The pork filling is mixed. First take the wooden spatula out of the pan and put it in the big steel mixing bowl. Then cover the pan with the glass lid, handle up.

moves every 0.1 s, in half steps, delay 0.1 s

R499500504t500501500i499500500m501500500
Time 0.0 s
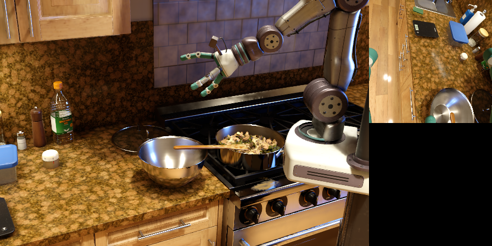C524 R505595541413550499501504600119t500431623i559534623m441534623e603536543

R507502519506500500500t500512500i490494500m510494500
R516506541516502500500
R526508561526504497500t500511500i491495500m509495500
R532510576532506495500t500507499i491495499m509495499
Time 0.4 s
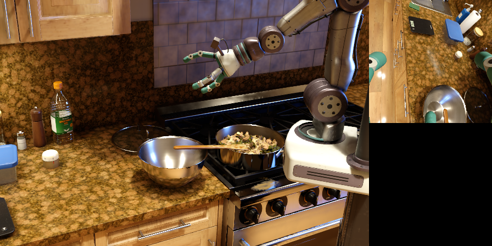C524 R507596546413550504502496600102t500442624i550529624m450529624e604536543

R535510586535506492500t500506500i491495500m509495500
R536508590536508488500t500505500i491495500m509495500
R534508592536508486500t500505500i490494500m510494500
R535510594535508484500t500506500i490494500m510494500
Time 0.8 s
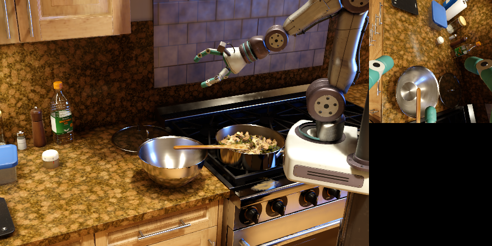C524 R514598563417552520505471596083t500449623i541524623m459524623e608537541

R537510594534508482500t500507500i490494500m510494500
R537510595534508480500t500508500i491495500m509495500
R538510597534508480500t500508500i495497500m505497500
R538512597534508480500t500508500i496498500m504498500
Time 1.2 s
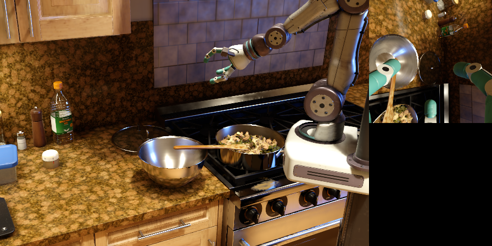C524 R522600581425555538505448585061t500458623i530517623m470517623e607537539

R538516597532508481500t500501499i497498499m503498499
R540518597531508479500t500507499i488493497m512493497
R539516595531506479500t500505500i499500500m501500500
R538516591531504479500
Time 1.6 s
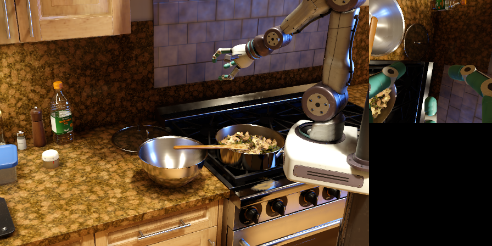C524 R529603600436555553500430571046t500464623i523513622m477513622e601536540

R533514580526504480500t500503500
R530512569520504482500
R522506550513502486500t500501500
hold
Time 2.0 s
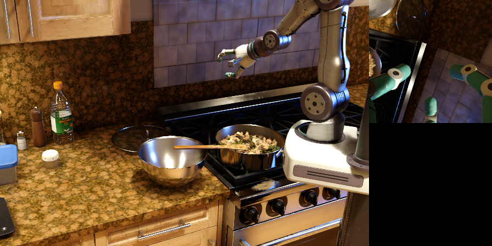C524 R535605614444553564491420559049t500468623i527515623m473515623e595536546

R505500509
hold
hold
hold
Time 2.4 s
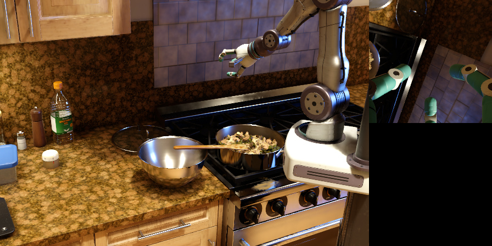C524 R536606616445553565490419558049t500468623i527515623m473515623e595536547

R501500504500500500500
R500500506
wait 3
R501502502
R501506502
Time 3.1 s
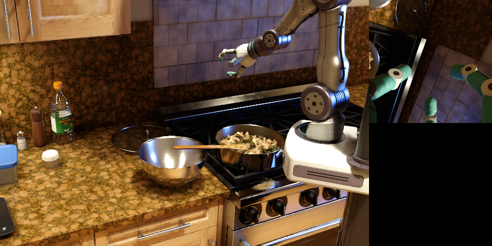C524 R536605617445553565490419557049t500468623i527515623m473515623e594536548

R501512502e500512500
R501522502e501524498
R501530502e503534497
R499538502e502538499
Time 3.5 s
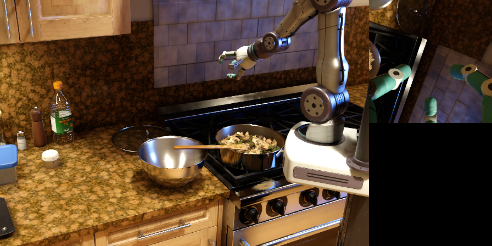C524 R536608617446553565490419557049t500468623i527515623m473515623e594539548

R499546502e499544502
R499552502e495546505
R501552502e495544505
R501548502e499542502
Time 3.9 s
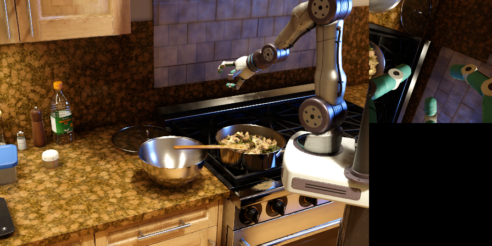C524 R536617617445553565490419557049t500468623i527515623m473515623e594547548

R501546502e499544502
R501544502e500544500
R501544502e500544500
R501542502e501544498
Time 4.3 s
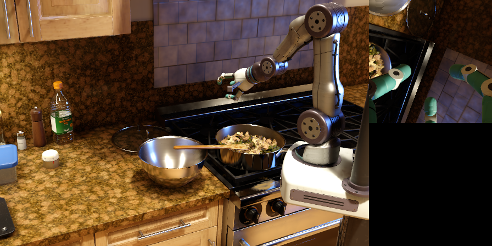C524 R536627617445553565490419557049t500468623i527515623m473515623e593556549

R501544502e500544500
R501542502e502544499
R501544502e500544500
R501542502e500544500
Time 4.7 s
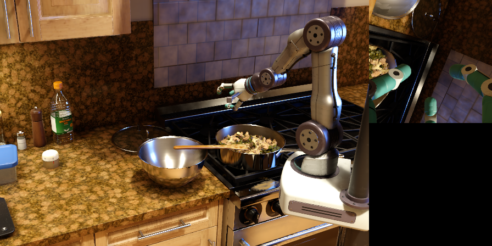C524 R536636617445553565490419557049t500468623i527515623m473515623e593566549

R501542502e500542500
R499544502e498542501
R499544502e500544500
R501544502e500544500
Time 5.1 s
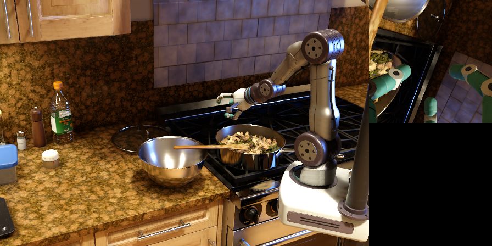C524 R536645617445553565490419557049t500468623i527515623m473515623e593574549

R501542502e502542499
R501544502e500542500
R501542502e501544498
R501542502e501544498
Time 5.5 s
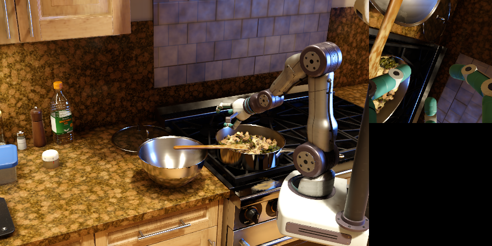C524 R536654617445553565490419557049t500468623i527515623m473515623e593583549

R501544502e500544500
R501544502e498544501
R501542502e500542500
R501542502e500542500
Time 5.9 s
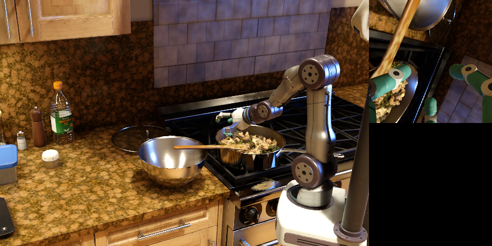C524 R536663617445553565490419557049t500468623i527515623m473515623e593593549

R499544502e500542500
R499544502e500544500
R501542502e501544498
R501538502e503544497
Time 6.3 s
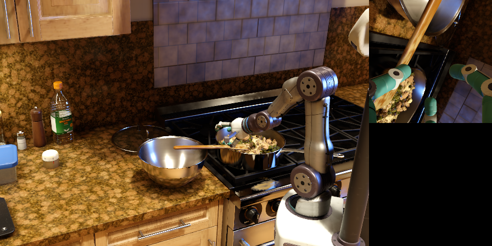C524 R536672617445553565490419557049t500468623i527515623m473515623e593601549

R501534502e506542492
R501526502e506534492
R501516502e503522497
R501508502
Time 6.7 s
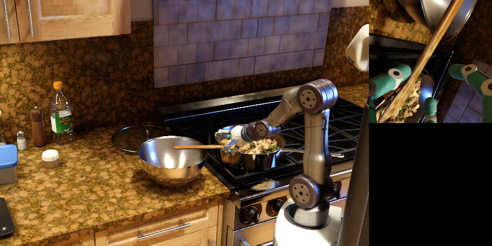C524 R536679617446553565490419557049t500468623i527515623m473515623e594610548

hold
hold
hold
R489508511
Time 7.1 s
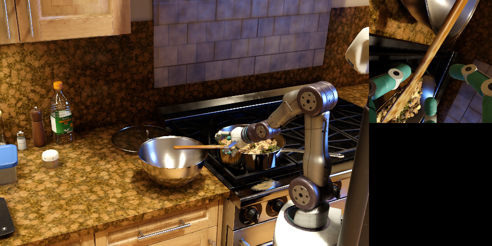C524 R536680617446553565490419557049t500468623i527515623m473515623e594611548

R477514521
R470520527
R470522527
R475520524500500500500
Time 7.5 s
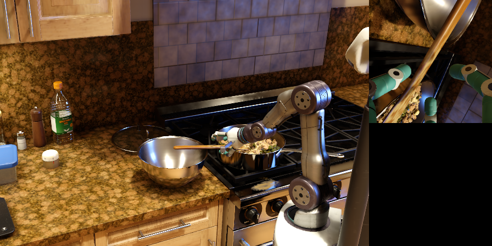C524 R533682620445553565489419558049t500468623i527515623m473515623e590612552

R483516519
R491510511
hold
hold
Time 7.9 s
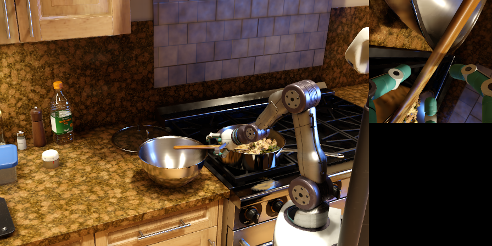C524 R529686624445553564489419558049t500468623i527515623m473515623e586613558

hold
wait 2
R502500499500500500500
hold
hold
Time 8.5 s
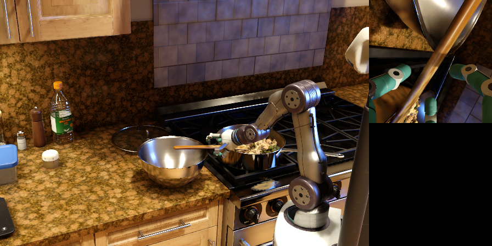C524 R529686623445553564489419558049t500468623i527515623m473515623e586613558

hold
Rt500505500i495497500m505497500
hold
Rt500505500
Rt500505500i495497500m505497500
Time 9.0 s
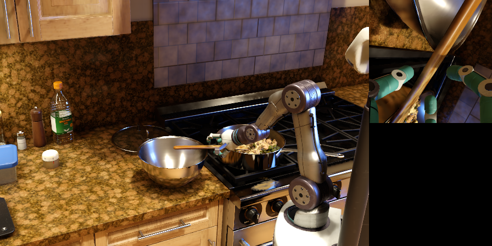C524 R529686623445553564489419558040t500473623i523513623m477513623e586613558

Rt500505500i495497500m505497500
Rt500505500
Rt500505500i495497500m505497500
Rt500505500i495497500m505497500
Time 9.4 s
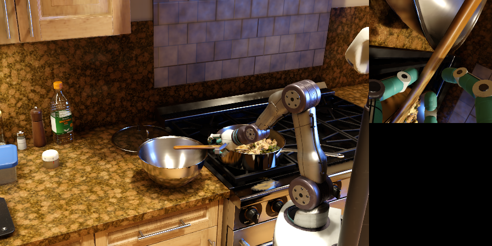C524 R529686623445553564489419558029t500478623i518511623m482511623e586613558

Rt500505500i495497500m505497500
Rt500505500i495497500m505497500
Rt500505500i495497500m505497500
Rt500505500i495497500m505497500
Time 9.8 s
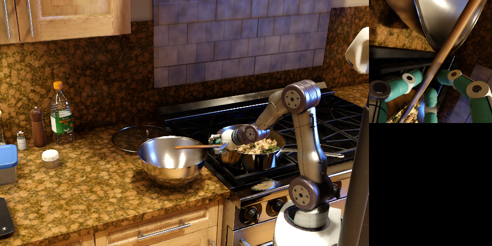C524 R529686623445553564489419558017t500484623i513507624m487507624e586613558

Rt500505500i495497500m505497500
Rt500500499i495497500m506497500
Rt500499499i499499499m506496499
Rm507496499
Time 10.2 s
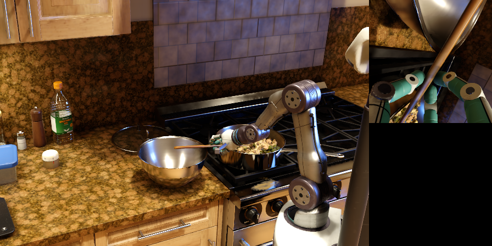C524 R529686623445553564489419558011t500485624i509505624m490506625e586613558

Rt500505499i496498498m505497497
Rt500509497i491495496m509495494
Rt500512495i487493493m513493490
Rt500512495m513492491
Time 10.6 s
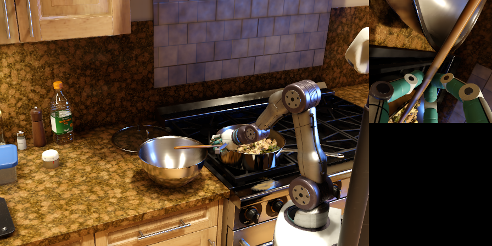C524 R529685624445553564489419557007t500485624i506504623m493504624e586613558

hold
R498502501m511494493
R498490501498500499500
R498470501
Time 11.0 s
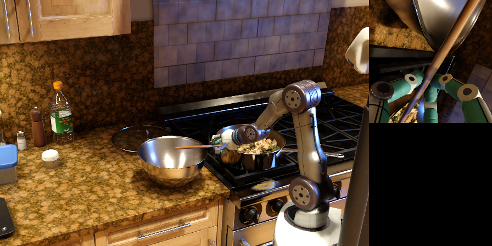C524 R529685623445553564489419558005t500485624i505503622m494503623e586613558

R494454502492500494500m509494494
R492452500484498488500
R487458499478498481500
R483466499474498480500i491494494m508494494
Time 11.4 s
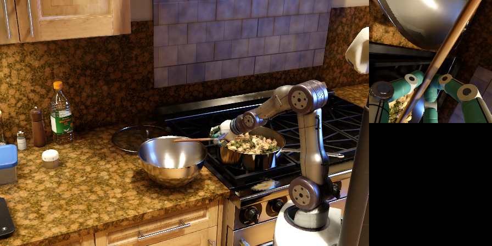C524 R528677623448561559484425564004t500485624i505503622m495503623e589612553

R481474497469500480500t500512494i491494494m508494495
R480482495467502478500
R480486495467504478500i491494494m508494495
R478490496469504480500i491494494m508494495
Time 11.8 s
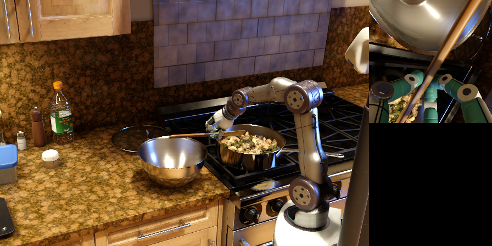C524 R524672622459580544474443578004t500485624i505503622m495503623e587613555

R476492496469506480500i491494494m507494495
R476496494469510480500i491494494m507494495
R473500493469512480500i491494494m507494495
R471506494472514481500i491493494m507494495
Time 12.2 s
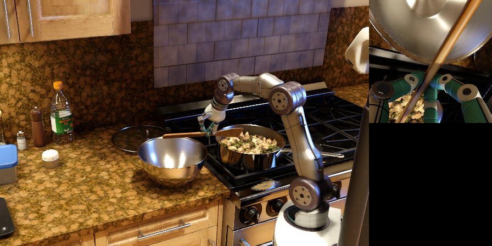C524 R520671620473593527472466590004t500485623i505503622m495503623e577617564

R469510492474516480500i491493494m507494495
R469516492474518482500i491493494m507494496
R471518492479520483500i491493493m506494495
R473518493484518486500i491493494m506493496
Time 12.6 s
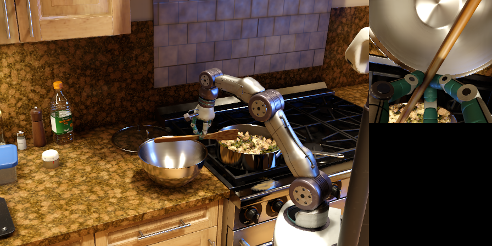C524 R514674618488599510480487597004t500485623i505503622m495503623e564627574

R481514493489512491500i491493493m506493495
R493508496495506495500i491493494m506493496
Rt500512494i491493494m506493496
Ri491493494m506493496
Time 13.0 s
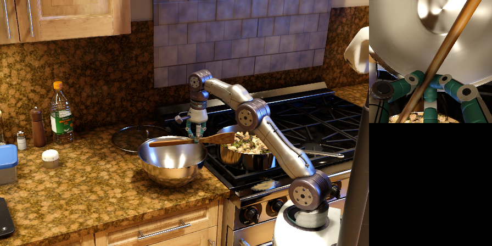C524 R510677617495600504488495599004t500485623i505503622m495503623e555637579

Ri491493493m506493495
Ri491493493m506493495
R501500502i492493494m506494496
R502512499t500511495i493493495m505494497
R502526499i494494495m504495497
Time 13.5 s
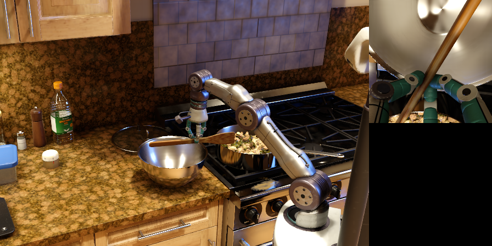C524 R510677617495600504488495599004t500486623i505503622m494503623e555637580

R502532499t500510495i494494495m504495497
R502532499i495494496m504495497
R504530501t500509496i495494496m504496497
R506528500i495494496m504496497
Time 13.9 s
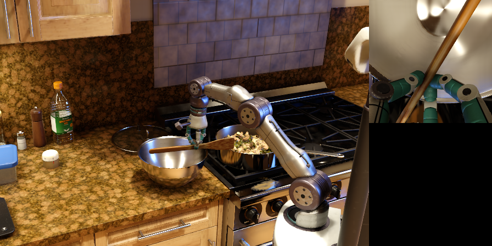C524 R510684617495600504487495599004t500485623i505503622m494503623e557635578

R506522500i495494496m504496497
R508518500i496494496m503496498
R509516502i496494496m503496498
R509514502i496494496m503496498
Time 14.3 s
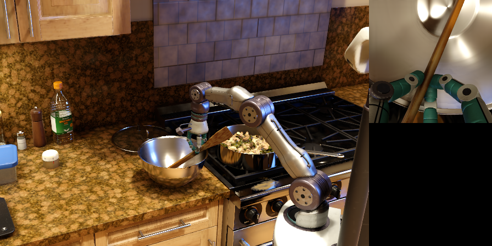C524 R511688617495600504488495599004t500485623i505503622m494503623e558634578

R507508502i496494497m503496498
Ri496494497m503496498
Ri496494497m503496498
Ri496494497m503496498
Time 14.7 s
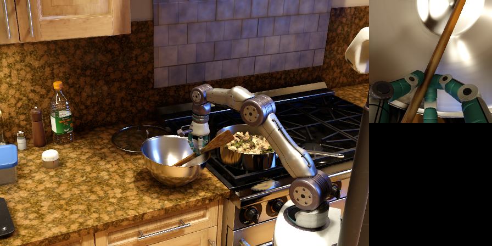C524 R512690617495600504488495599004t500485623i505503622m494503623e559633578

Rt500507497i497496497m503497498
R502498499t500502499i499498499m501499499
R502498499501500502500t500499500i501501500m499501500
Rt500497500i503502500m497502500
R502496501t500495500i505503500m495503500
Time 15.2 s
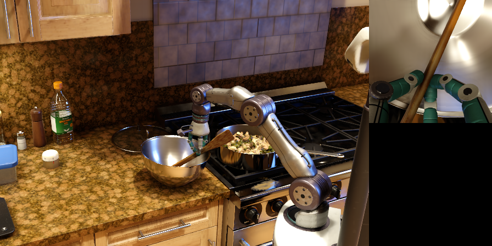C524 R512690617495600505488495599006t500484624i505503622m494504623e559633577

Rt500484499i519511500m481511499
R502494501501500502500t500483499i520512501m476514500
R502480499504500505500t500490499m475514499
R502460499507500509500t500497500m481511499
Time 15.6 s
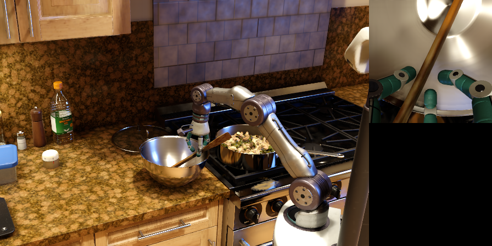C524 R512689617494600505488494599034t500471623i518511622m482511622e559632577

R502436501510502512500m487507498
R505424505513506515500m497502500
R505436511511518518500m505497501
R503458518507528517500m508495502
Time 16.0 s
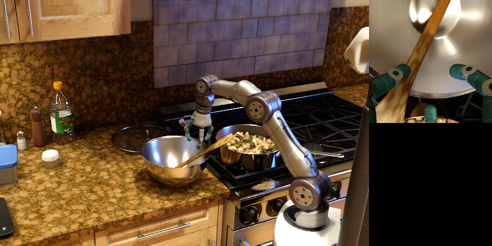C524 R512677618487598512490487599056t500468623i527516623m464521621e563628574

R501480525502534514500
R501492527499536513500
R501496527499538513500m502499500
R503498526500536515500
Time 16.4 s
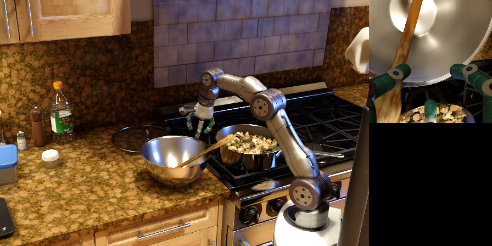C524 R512672622480596519514484598051t500468623i527516623m471517623e565626573

R503498526500536515500
R503496526499536513500
R503496526497536513500
R503496526498536515500
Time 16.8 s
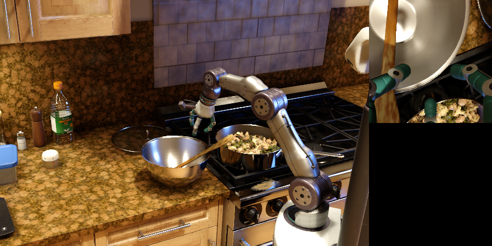C524 R512671627476594524540488591050t500468623i527516623m472516623e566626574

R503496526498536515500
R503500526498534515500
R502516522497530513500
R503532518499524511500
